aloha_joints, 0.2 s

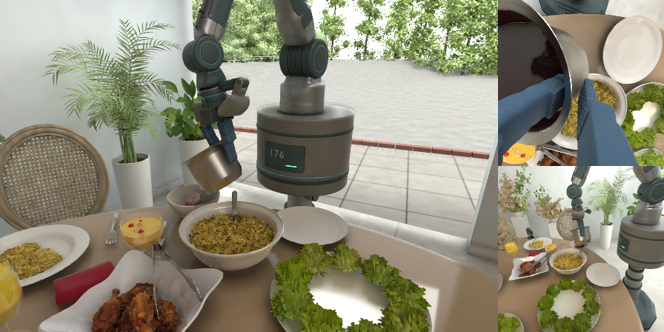R joints 8 30 124 17 36 -23, 438 -16 198, -12 19 -97, 1 98 19, 12. Torso joints 253. Camera 1035 422 438, -79 -51 -34, -54 84 -1
[0.145, 0.523, 2.161, 0.302, 0.622, -0.405, 0.13, 0.253]

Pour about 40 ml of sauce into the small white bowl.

[0.156, 0.519, 2.148, 0.308, 0.657, -0.418, 0.09, 0.253]
